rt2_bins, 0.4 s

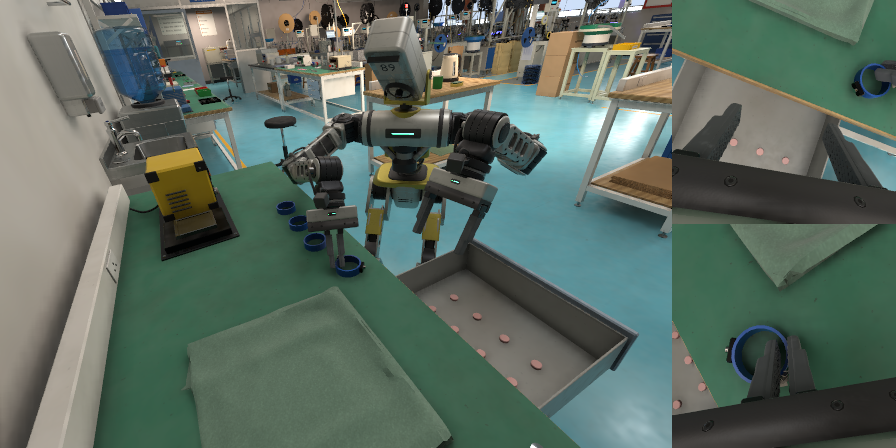R 658 -74 230, 52 21 -83, 37 -93 0, 10. L 650 134 318, 41 -29 -86, -59 -81 0, 85. Camera 1163 120 663, -80 -30 -52, -30 95 -8

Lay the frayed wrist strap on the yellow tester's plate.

0 124 125 141 128 128 127 254 128 128 128 128 128 128 58
